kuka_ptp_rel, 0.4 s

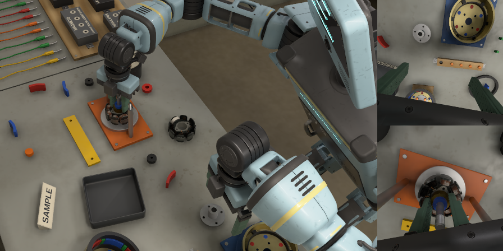R joints 124 55 -91 89 90 -90 -2, 563 -363 71, 0 0 -100, -59 81 0, 31. L joints 139 30 -85 101 -74 100 -107, 486 112 218, 1 -1 -100, 0 100 -1, 110. Torso joints 324. Base. Camera 810 479 1029, -32 -56 -76, -91 40 9

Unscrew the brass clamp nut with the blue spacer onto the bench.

R: PTP_REL {A1 -0.65, A2 0.08, A3 0.84, A4 0.06, A5 -0.44, A6 -0.19, A7 -49.28}
R: GRIP(0.0)
L: PTP_REL {A1 -0.07, A2 0.01, A3 -0.04, A4 0.03, A5 -0.05, A6 -0.06, A7 0.00}
